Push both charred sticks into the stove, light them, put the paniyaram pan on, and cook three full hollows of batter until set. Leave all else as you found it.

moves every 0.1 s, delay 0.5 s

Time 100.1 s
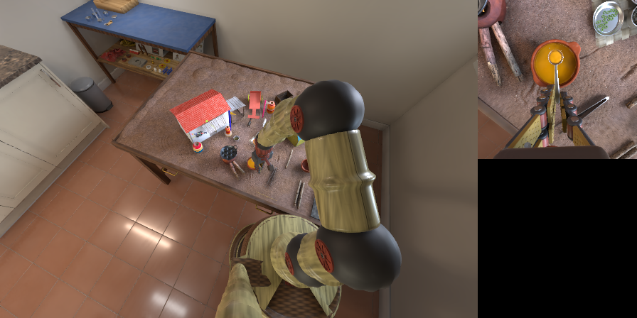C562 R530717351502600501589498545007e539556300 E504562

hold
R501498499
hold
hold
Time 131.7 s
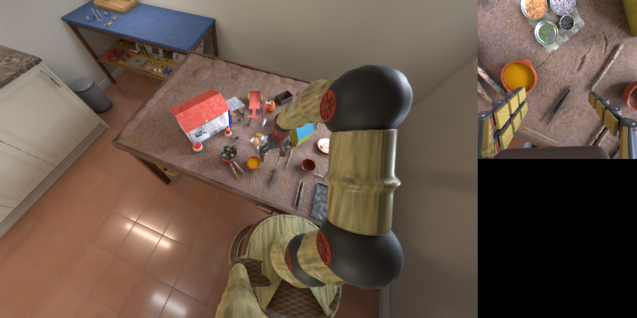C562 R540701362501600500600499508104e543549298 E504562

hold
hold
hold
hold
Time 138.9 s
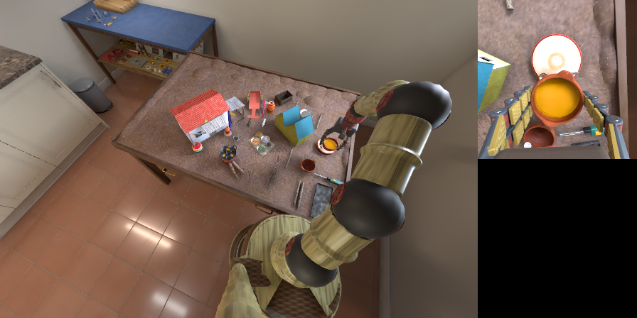C562 R634705386500600499585500447081e592572316 E504562

hold
hold
hold
hold
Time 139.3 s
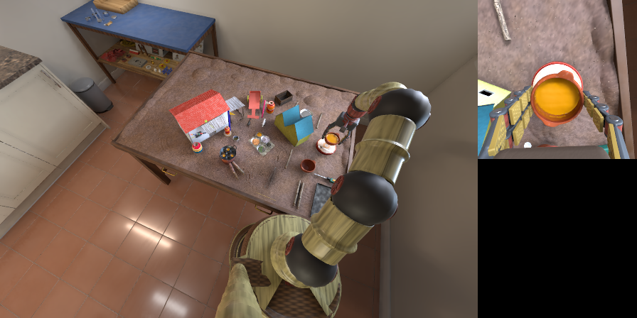C562 R639711394500600499583500444081e595580321 E504562

hold
R498497499
R497497498
hold
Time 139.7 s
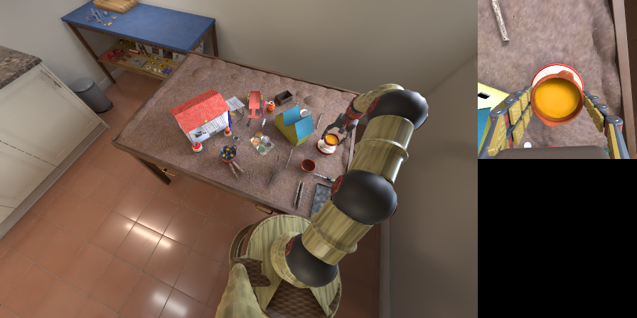C562 R639712394500600500583500444081e595580321 E504562

hold
hold
hold
hold
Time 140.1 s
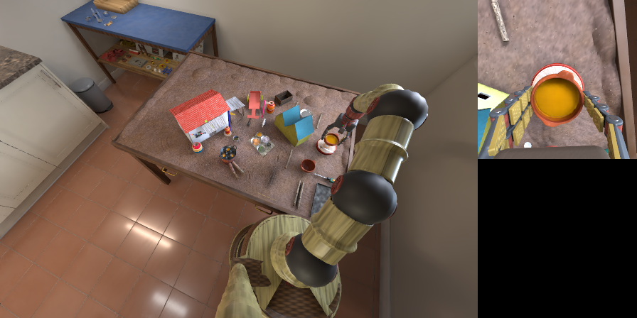C562 R639712394500600500583500444081e595580321 E504562

hold
hold
hold
hold
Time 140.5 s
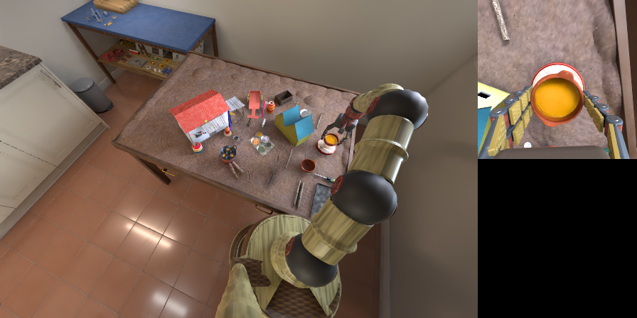C562 R639712394500600500583500444081e595580321 E504562

hold
R499501499
R499504499
R499509499
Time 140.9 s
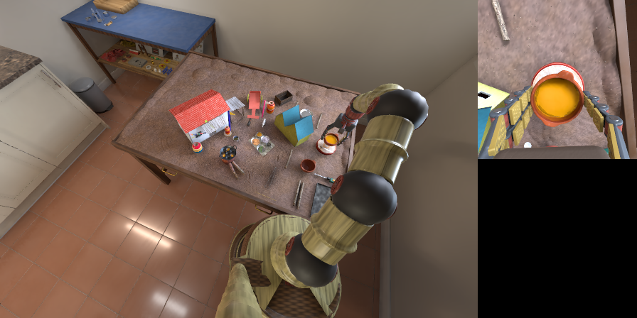C562 R639712394500600500583500444081e595579321 E504562

R499510499
R499509499
R499506499
R499503499
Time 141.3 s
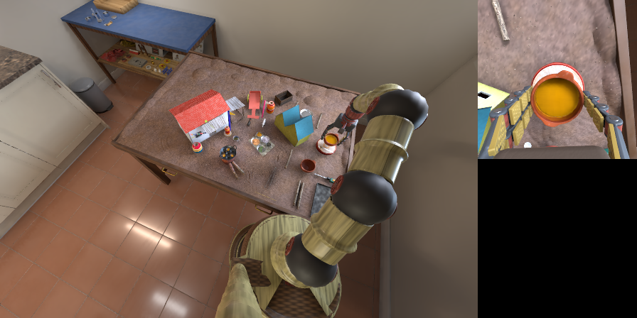C562 R639713394500600500583500444081e595580322 E504562

R498502498501500500520
R499500499
hold
R499499499
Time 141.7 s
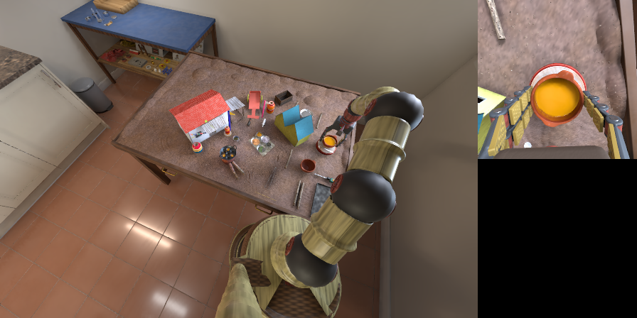C562 R639717394500600500583500444081e596583323 E504562

hold
hold
hold
hold
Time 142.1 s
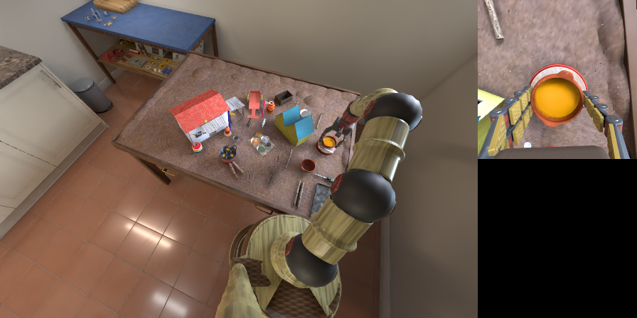C562 R639718394500600500583500444081e596583323 E504562

hold
hold
hold
hold
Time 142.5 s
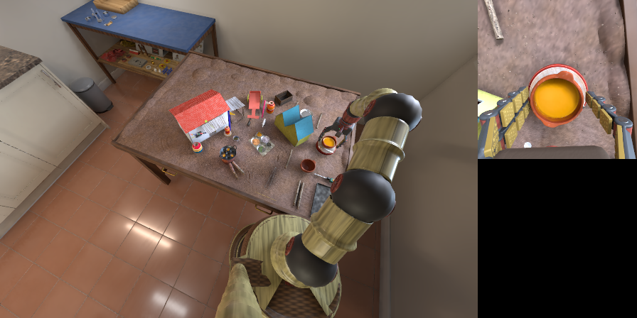C562 R639719394500600500583500444102e596584323 E504562

hold
hold
hold
R499490499
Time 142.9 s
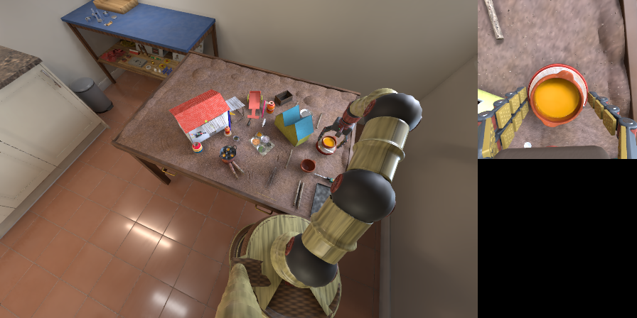C562 R639719394500600500583500444102e596584323 E504562

R499479499
R499461500
R498449498500500500531
R494440490
